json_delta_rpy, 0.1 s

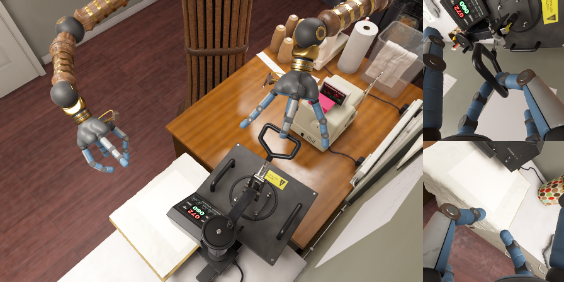R 814 -421 1168, 53 46 -71, 65 -76 -1, 45, tips 0 -33 179, 146 0 158, 0 32 179, -146 0 158. L 871 120 1382, 70 -24 -67, -63 22 -74, 7, tips 0 18 179, 122 0 175, 5 -8 175, -115 0 177. Camera 1351 -125 2146, -52 3 -85, 7 100 0

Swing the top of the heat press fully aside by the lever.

{"right": {"position": {"x": 2.0, "y": 14.8, "z": -8.6}, "rotation": {"roll": 0.3, "pitch": 0.2, "yaw": -0.3}}, "left": {"position": {"x": 12.4, "y": 11.4, "z": -0.2}, "rotation": {"roll": 0.0, "pitch": 0.1, "yaw": -1.0}, "grip": 0.00, "middle": {"middle_x": -1.5, "middle_y": -0.4, "middle_z": 1.5}}}
